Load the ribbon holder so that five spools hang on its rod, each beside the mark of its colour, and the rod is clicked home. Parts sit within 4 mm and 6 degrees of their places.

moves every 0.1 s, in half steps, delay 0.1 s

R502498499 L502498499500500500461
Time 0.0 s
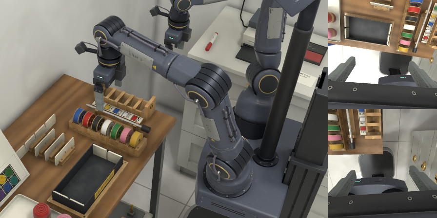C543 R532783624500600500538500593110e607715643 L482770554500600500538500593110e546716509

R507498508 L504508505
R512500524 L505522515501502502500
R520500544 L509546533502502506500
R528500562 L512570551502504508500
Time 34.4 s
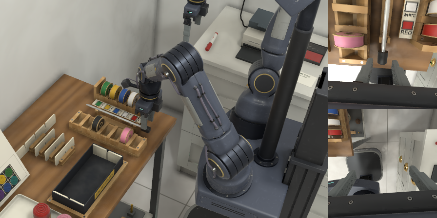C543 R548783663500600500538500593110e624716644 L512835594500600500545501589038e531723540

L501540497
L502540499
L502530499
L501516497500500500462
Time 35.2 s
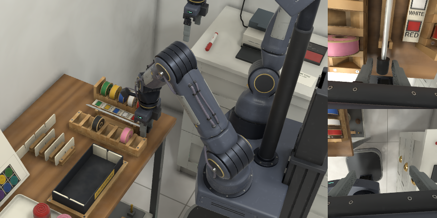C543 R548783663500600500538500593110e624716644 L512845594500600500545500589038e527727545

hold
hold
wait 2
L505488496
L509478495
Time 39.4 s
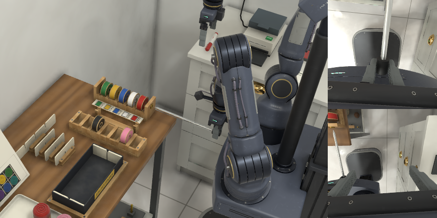C543 R562783657500600500538500593110e637716638 L574842592500600500545500589022e565719548

hold
L499498498499500498500
hold
L501498497499500498500
hold
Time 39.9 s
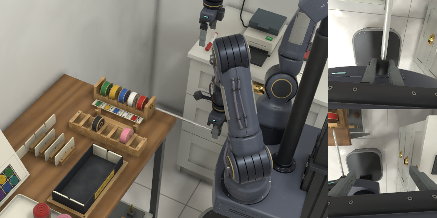C543 R562783657500600500538500593110e638716638 L574842592501600500545500589022e564719548

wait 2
L500498500501500502500
L500500500501498504500
L492500502
L485500505
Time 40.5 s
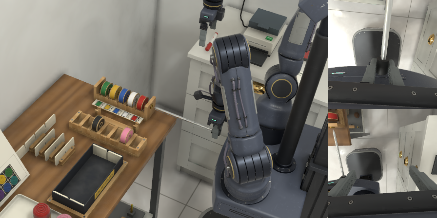C543 R562783657500600500538500593110e638716638 L574842592501600500544500590022e564719548

L476498510
L471498514
L460498519
L450500522501500502500
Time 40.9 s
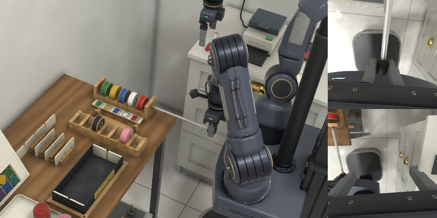C543 R562783657500600500538500593110e638716638 L568842595500600500544500590022e561721549

L442500527
L442498527
L442498527
L442498529
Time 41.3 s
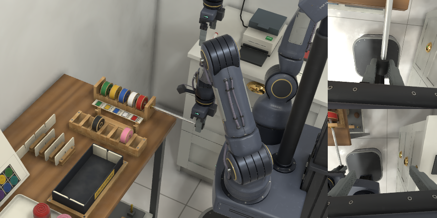C543 R562783657500600500538500593110e638716638 L558842600500600500544500590022e556723550

L442498529e465520507
L442498527e465520507
L442498527e471520507
L443498527
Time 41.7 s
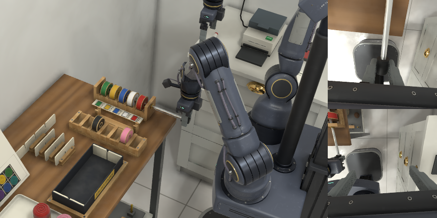C543 R562783657500600500538500593110e638716638 L546842606500600500544500590022e549727552

L443498527
L442498529
L442498529
L447498525503500503500
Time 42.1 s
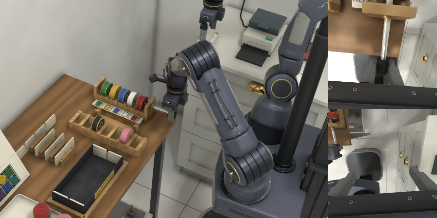C543 R562783657500600500538500593110e638716638 L534842612500600500544500590022e544732554

L458498520
L473498513
L478498509
L480498509
